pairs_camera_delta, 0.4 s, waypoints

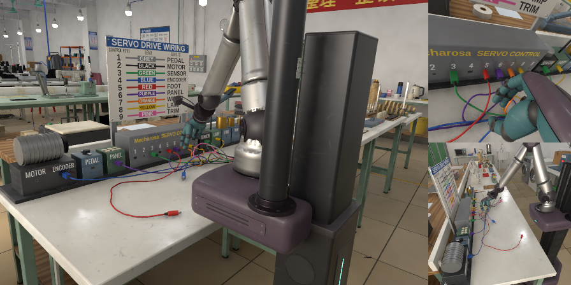R -114 12 1159, -30 93 18, -19 -25 95, 22, tips 16 29 123, 24 66 125, 6 67 124, -10 40 66, -22 39 59. Base. Camera 403, 4 -97 -25

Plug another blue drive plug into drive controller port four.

position x=+1 y=+13 z=-16 rotation rx=+1.3 ry=-24.3 rz=-7.5 grip=-11 thumb thumb_x=+0 thumb_y=+11 thumb_z=-2 index index_x=-1 index_y=-5 index_z=-1 middle middle_x=+0 middle_y=-5 middle_z=-1 ring ring_x=+0 ring_y=+0 ring_z=-2 little little_x=+1 little_y=+0 little_z=-2 | base forward=+0 left=+0 turn_left=+0.0
